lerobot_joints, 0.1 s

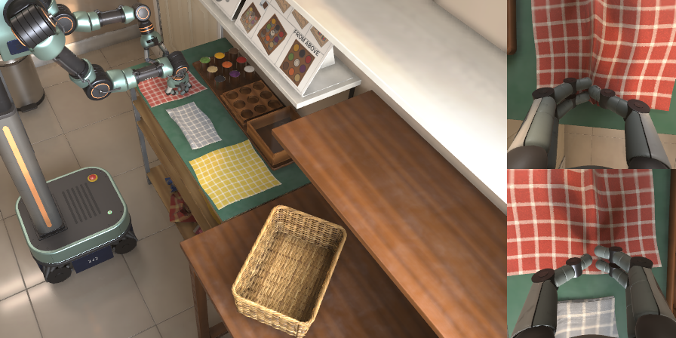R joints 20 -7 66 16 -80 -1, 549 -96 17, 10 37 -92, 99 0 11, 3, tips 0 -8 139, 12 12 143, -12 13 143. L joints 22 -5 64 17 -80 -2, 557 107 17, 10 -37 -92, -99 1 -11, 0, tips 0 5 137, 12 -8 141, -12 -9 141. Torso joints 800. Base. Camera -60 -1681 1484, 35 55 -76, 86 -50 3
{"right_j1.pos": 20.4, "right_j2.pos": -6.5, "right_j3.pos": 66.4, "right_j4.pos": 15.8, "right_j5.pos": -80.1, "right_j6.pos": -1.0, "right_grip.pos": 2, "right_thumb_x.pos": 0.0, "right_thumb_y.pos": -7.5, "right_thumb_z.pos": 139.1, "right_index_x.pos": 11.5, "right_index_y.pos": 12.0, "right_index_z.pos": 142.9, "right_middle_x.pos": -11.5, "right_middle_y.pos": 13.3, "right_middle_z.pos": 143.3, "left_j1.pos": 22.3, "left_j2.pos": -5.1, "left_j3.pos": 63.9, "left_j4.pos": 17.2, "left_j5.pos": -80.0, "left_j6.pos": -2.1, "left_grip.pos": 0, "left_thumb_x.pos": 0.0, "left_thumb_y.pos": 4.5, "left_thumb_z.pos": 137.5, "left_index_x.pos": 11.5, "left_index_y.pos": -7.6, "left_index_z.pos": 140.6, "left_middle_x.pos": -11.5, "left_middle_y.pos": -9.1, "left_middle_z.pos": 141.4, "t1.pos": 800.1, "forward.pos": 0.0, "left.pos": 0.0, "turn_left.pos": 0.0}

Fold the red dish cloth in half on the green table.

{"right_j1.pos": 19.2, "right_j2.pos": -6.7, "right_j3.pos": 67.9, "right_j4.pos": 15.7, "right_j5.pos": -79.5, "right_j6.pos": -1.4, "right_grip.pos": 0, "right_thumb_x.pos": 0.0, "right_thumb_y.pos": 6.5, "right_thumb_z.pos": 134.1, "right_index_x.pos": 11.5, "right_index_y.pos": -1.0, "right_index_z.pos": 138.9, "right_middle_x.pos": -11.5, "right_middle_y.pos": -1.7, "right_middle_z.pos": 138.3, "left_j1.pos": 21.3, "left_j2.pos": -5.2, "left_j3.pos": 65.3, "left_j4.pos": 17.0, "left_j5.pos": -79.4, "left_j6.pos": -2.5, "left_grip.pos": 0, "left_thumb_x.pos": 0.0, "left_thumb_y.pos": 1.5, "left_thumb_z.pos": 138.5, "left_index_x.pos": 11.5, "left_index_y.pos": -4.6, "left_index_z.pos": 141.6, "left_middle_x.pos": -11.5, "left_middle_y.pos": -3.1, "left_middle_z.pos": 141.4, "t1.pos": 800.1, "forward.pos": 0.0, "left.pos": -0.1, "turn_left.pos": 0.0}
